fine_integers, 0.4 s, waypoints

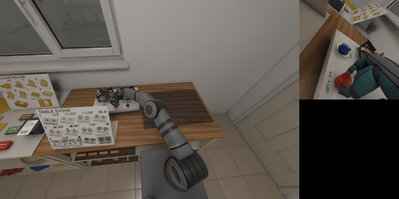R 566 389 87, 0 0 -100, 43 90 0, 14, tips 10 20 105, 15 56 105, 6 37 59. Base. Head -6 49. Camera 18 152 754, 66 -7 -75, -10 -100 0
56558,38944,8673,-6874,-30626,17,1446,972,1979,10470,1475,5631,10532,559,3739,5912,0,0,0,-991,8510

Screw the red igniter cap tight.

56523,38957,8709,-6888,-30625,22,2190,1084,1513,10481,1460,6191,10532,557,3738,5921,-1,2,0,-1001,8500
